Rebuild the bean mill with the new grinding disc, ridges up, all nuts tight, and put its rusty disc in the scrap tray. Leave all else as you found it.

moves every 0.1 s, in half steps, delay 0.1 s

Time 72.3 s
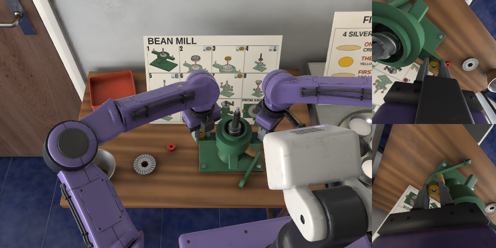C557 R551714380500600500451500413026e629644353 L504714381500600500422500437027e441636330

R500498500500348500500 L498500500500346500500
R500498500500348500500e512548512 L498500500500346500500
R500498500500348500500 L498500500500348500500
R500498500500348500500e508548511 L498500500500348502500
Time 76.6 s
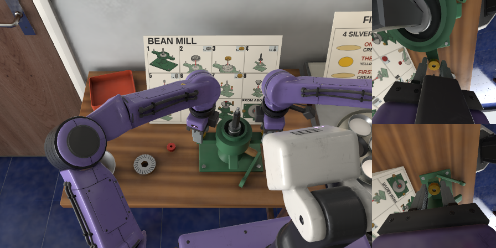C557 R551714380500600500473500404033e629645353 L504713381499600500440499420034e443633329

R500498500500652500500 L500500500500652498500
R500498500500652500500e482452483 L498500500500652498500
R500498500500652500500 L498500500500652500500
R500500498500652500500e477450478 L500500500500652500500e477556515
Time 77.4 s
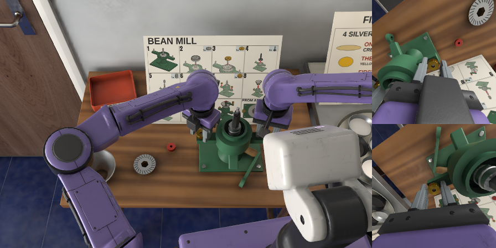C557 R551714380500600500412500548033e621627345 L503713381500600500436500577034e434652334

R500498500500552500500 L500500500500552500500
R500500500500456500500e517520511 L500500502500456500500
R500500500500384500500 L500500502500384500500
R500500500500356500500e540556529 L500500502500354500500
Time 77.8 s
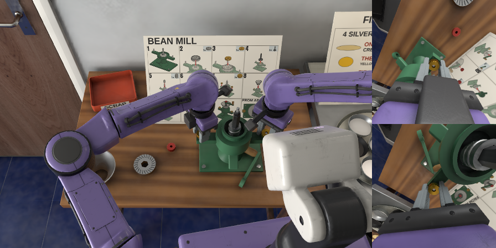C557 R551713380500600500413500549027e621627345 L504713381500600500437500578027e434653334

R500500500500348500500 L500500502500346500500
R500500500500348502500e534560526 L498500502500344500500e516446486
R500500500500348502500 L498500502502344500500
R500498500500348500500e525556522 L498500502500344500500e523448485
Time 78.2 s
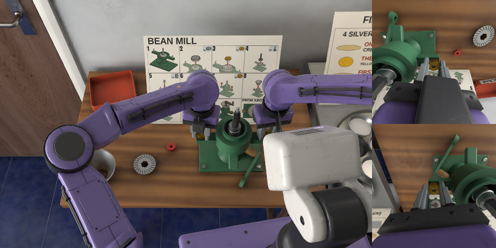C557 R551713380500600500407500463027e626637350 L504713381500600500400500500027e437643332

R500498500500348500500 L498500502500344500500
R500498500500348500500e520554517 L498500502500344500500
R500498500500348500500 L498500502500344502500
R500498500500346500500e514550516 L498500502500344502500e542444480
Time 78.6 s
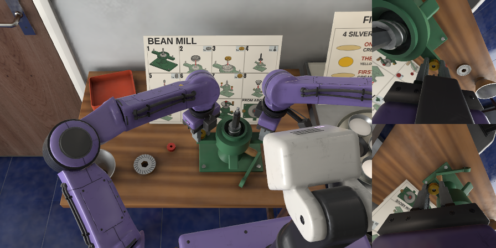C557 R551713380500600500471500404027e630645353 L504713381501600500438500422027e442634329

R500498500500348500500 L498500502500344502500
R500498500500348500500e508548513 L498500502500344502500
R500498500500348500500 L496500501500344502500
R500498500500348500500e504546511 L496500499500346502500e561450475
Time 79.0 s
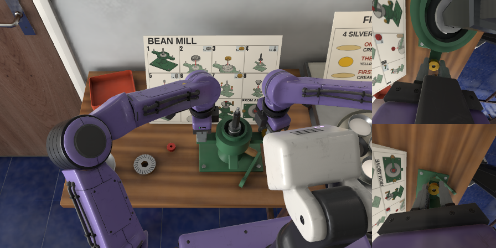C557 R551713380500600500557500418027e631653355 L504713381501600500523500403027e450624326

R500498500500348500500 L496500499500346502500
R500498500500348500500e505546509 L496500499500346502500
R500498500500346500500 L498500500500346502500
R500498500500346500500e501546508 L498500500500346502500
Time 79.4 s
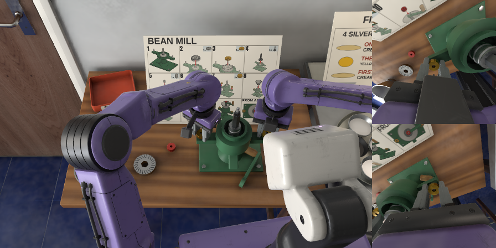C557 R551713380500600500600500494027e632661357 L504713381500600500591500458027e462617321

R500498500500348500500 L498500500500348500500
R500498500500348500500e497546508 L498500500500348500500
R500498500500348500500 L498500500500348500500
R500498500500356500500 L498500500500356500500e571490477
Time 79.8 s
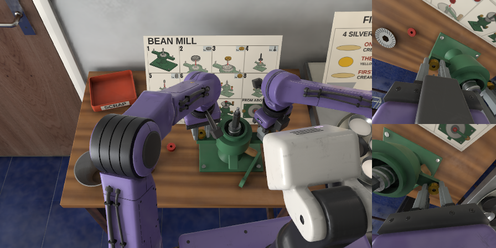C557 R551713380500600500567500574027e632668358 L504713381500600500589500545027e475612317

R500498500502398500500 L498500500500398502500
R500498500500446500500 L498500500500446502500
hold
R500500500500496500500
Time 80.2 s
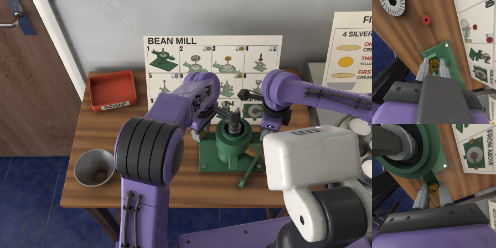C557 R551713380500600500528500596027e631672358 L504713381500600500561500580027e482612315

hold
hold
R500500500500550500510 L498500500500550502510
R500500500500600500507e505474497 L498500500500600502507
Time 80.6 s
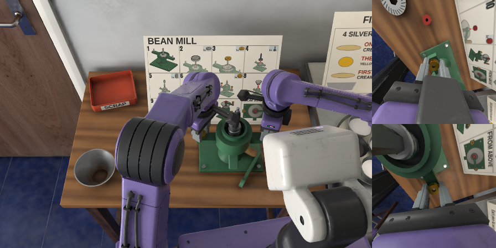C557 R551713380500600500532500595037e631671358 L504713381500600500565500576037e481612315

R500500500500640500500 L500500500500638500500
R500500498500650500500 L500500500500650500500e419516526
R500500500500652500500 L500500500500652500500
R500498500500652500500e499460494 L500500500500652500500
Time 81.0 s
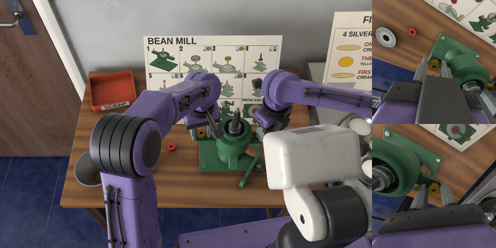C557 R551713380500600500592500539034e632664357 L504713381500600500600500502034e469614319

R500498500500654500500 L500498500500650500500
R500500500500654500500 L500500500500650500500
R500500500500652500500e495456491 L500500500500652500500
R500500500500652500500 L500500500500652500500
